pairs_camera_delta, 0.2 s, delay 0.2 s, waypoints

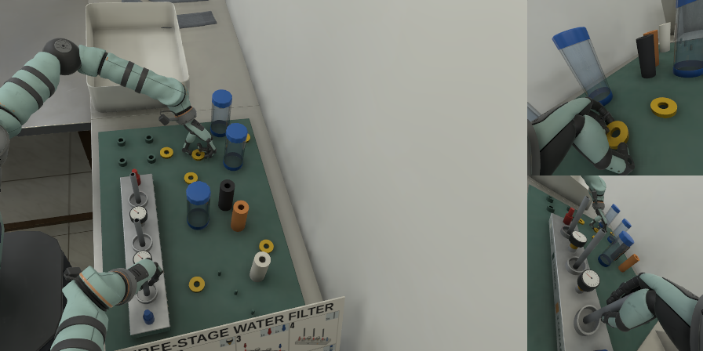R -256 230 863, -14 55 83, 66 -57 49, 10, tips 13 27 105, 18 51 105, 3 48 105. L -196 -55 1209, -19 86 47, -98 -20 -3, 23, tips 14 -14 91, 14 -62 92, 5 -37 63. Base. Camera 985, 14 -57 -81

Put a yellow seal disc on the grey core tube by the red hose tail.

R: position x=+2 y=-4 z=-5 grip=+12 thumb thumb_x=+0 thumb_y=-7 thumb_z=+0 index index_x=+0 index_y=+7 index_z=+0 middle middle_x=+0 middle_y=+9 middle_z=+0 | L: position x=+0 y=+0 z=+0 grip=-4 thumb thumb_x=+0 thumb_y=-1 thumb_z=+0 index index_x=+0 index_y=+3 index_z=+0 middle middle_x=+0 middle_y=+0 middle_z=+0 | base forward=+0 left=+0 turn_left=+0.0
